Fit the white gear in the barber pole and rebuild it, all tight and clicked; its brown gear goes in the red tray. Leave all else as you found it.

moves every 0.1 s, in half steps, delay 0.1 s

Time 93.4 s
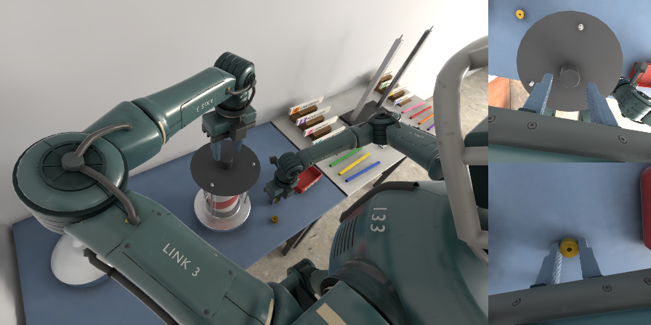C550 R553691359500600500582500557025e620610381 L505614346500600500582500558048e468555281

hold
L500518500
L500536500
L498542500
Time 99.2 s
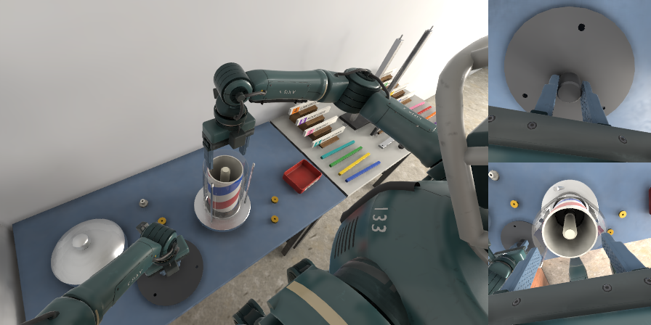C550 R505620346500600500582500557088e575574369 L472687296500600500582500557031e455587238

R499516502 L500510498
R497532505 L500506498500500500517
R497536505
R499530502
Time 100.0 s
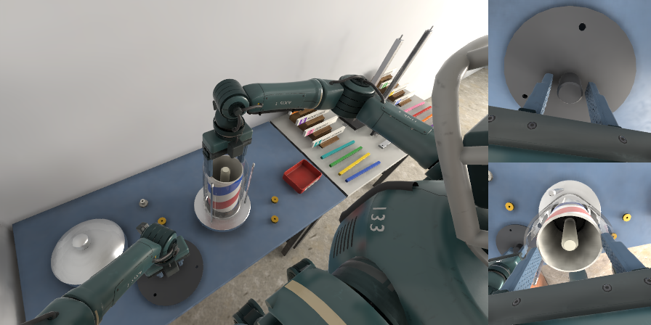C550 R505629346500600500582500557096e576579370 L472686296500600500582500557048e455587237

L500456500
R500500500500502500500 L502464500
L500480500
hold
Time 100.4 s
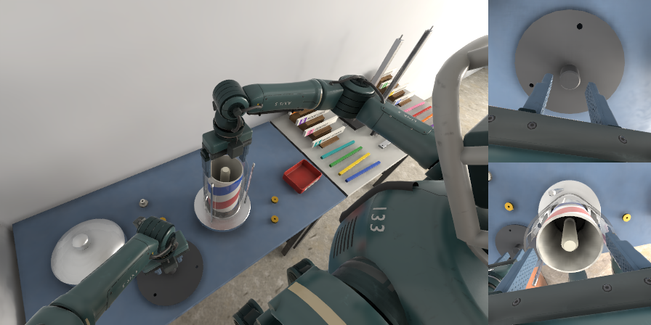C550 R505629346500600500582500557099e576579369 L472679296500600500582500557048e455584234

hold
L500500500
hold
hold
hold
L502500500
R502500500
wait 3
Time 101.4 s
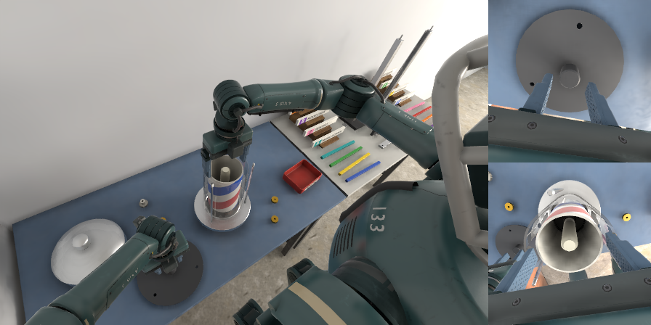C550 R505629346500600500582500557099e576579370 L473678296500600500582500557048e455584234

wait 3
R500482498
R500462498
R500432498
R500410500
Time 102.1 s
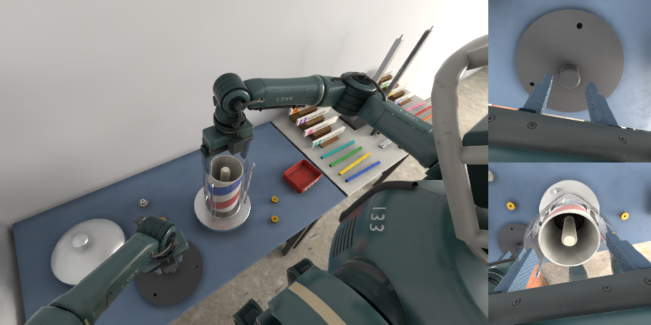C550 R505621346500600500582500557099e576575369 L473678296500600500582500557048e455584234

R502396500
R501392498e500424484
R500392498e505408476
R500392498e507412470
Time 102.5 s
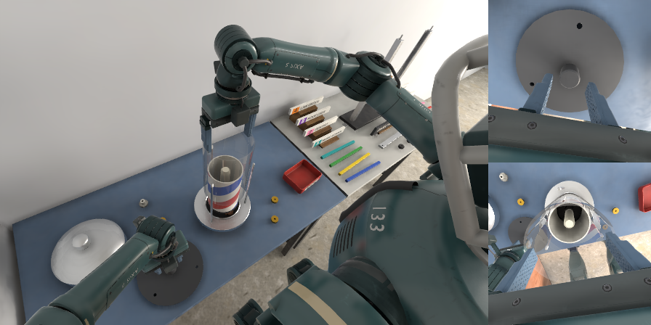C550 R505598346500600500582500557099e576559365 L473678296500600500582500557048e455584234

R501392498e503418462
R502392500e504422456
R503394503e503428450
R506402509e503438452
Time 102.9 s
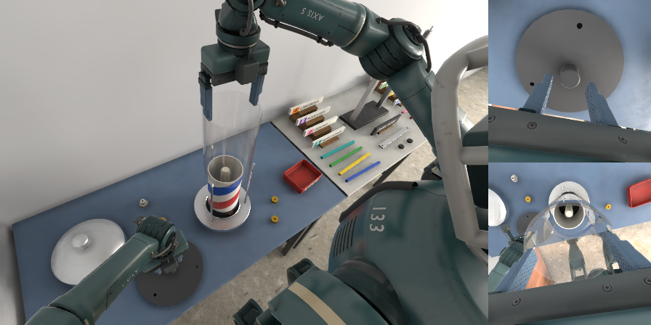C550 R505574346501600500582500557099e576542356 L473678296500600500582500557048e455584234

R518432533e516460480
R532466556500500502500e534476513 L500500500
R542504574e550490540
R546532582e556506557
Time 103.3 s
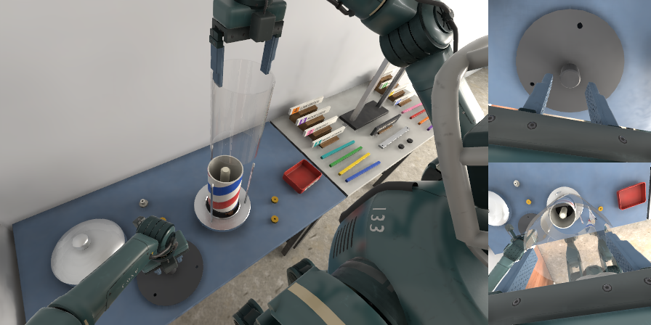C550 R512566357500600500582500557099e583535357 L473678296500600500582500557048e455584234

R545552580e555520561
R543560576
R542562574
R542564572
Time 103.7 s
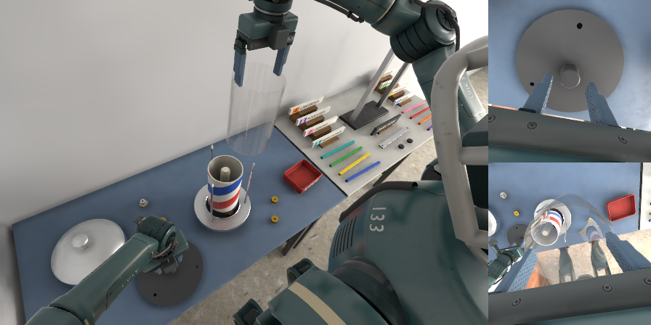C550 R520577372500600500582500557099e592539367 L473678296500600500582500557048e455584234

R541570568
R538574565
R533578560
R529582555
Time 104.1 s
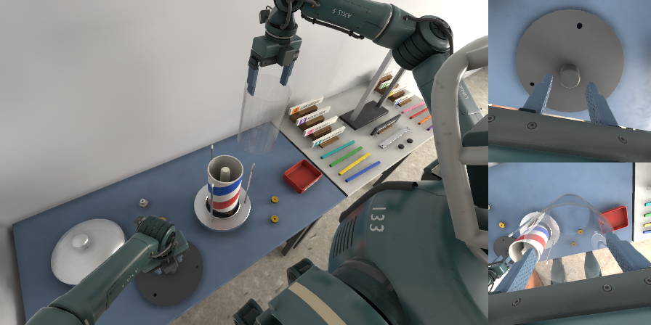C550 R530596389500600500582500557099e604550378 L473678296500600500582500557048e455584234

R527588547e528536522
R524594542e523544521
R520596532e517552521
R515600527
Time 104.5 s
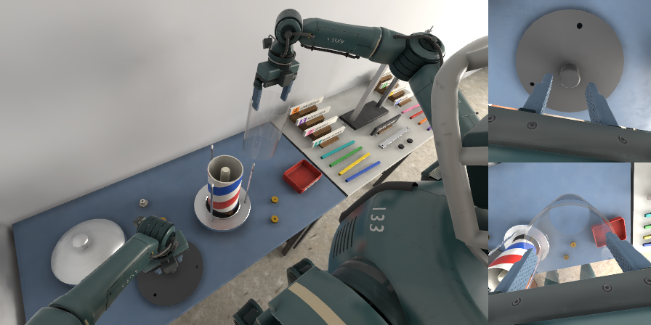C550 R535617398500600500582500557099e609560383 L473678296500600500582500557048e455584234

R511600520
R507598513
R504582507
R501562504
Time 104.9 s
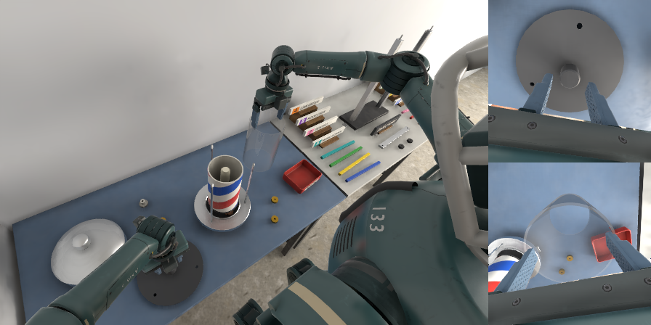C550 R537638401500600500582500557099e610571386 L473678296500600500582500557048e455584234

R500538500
R500522498
hold
hold
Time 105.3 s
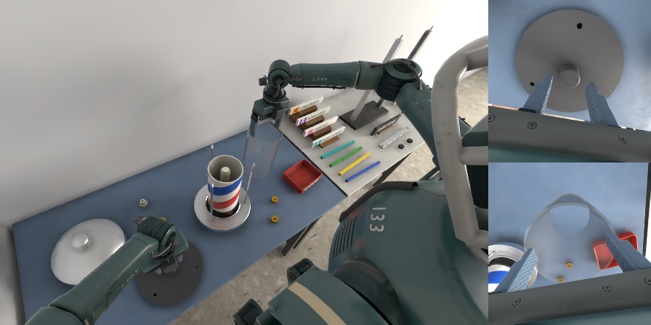C550 R537644401500600500582500557099e609574386 L473678296500600500582500557048e455584234

hold
R500502500500500500500
hold
R502502500500500500490
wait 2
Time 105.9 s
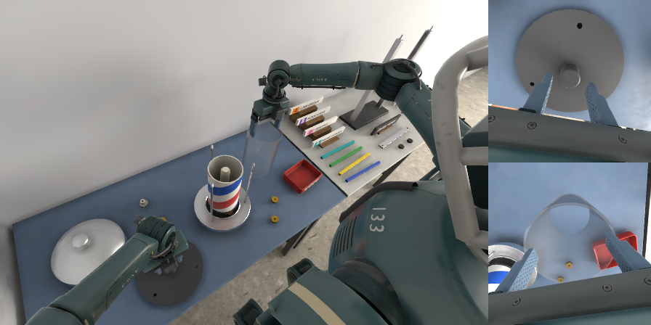C550 R537644401500600500582500557089e609574386 L473678296500600500582500557048e455584234

hold
R498494500
R498472500
R497448495500500500521
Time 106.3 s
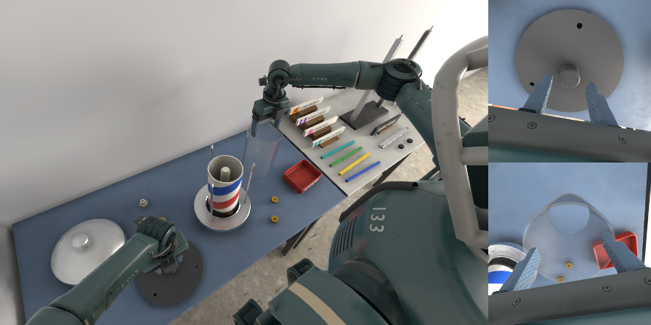C550 R537642401500600500582500557089e609573386 L473678296500600500582500557048e455584234

R488432474
R475432455
R463444437e472462486
R455456424
